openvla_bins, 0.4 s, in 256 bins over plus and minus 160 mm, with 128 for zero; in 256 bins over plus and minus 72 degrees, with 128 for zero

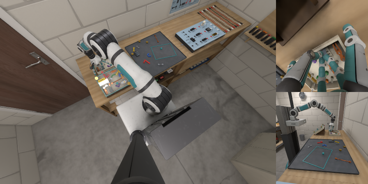R -361 -243 925, 21 41 89, -49 -74 46, 0, tips 0 -6 146, 89 -29 145, 6 7 147, -6 7 148, -91 -30 145. Base. Camera 824, 0 -36 -93

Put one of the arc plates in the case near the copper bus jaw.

127 128 131 128 128 128 6 128 128 128 128 128 128 128 128 128 128 128 128 128 128 128 128 128 128
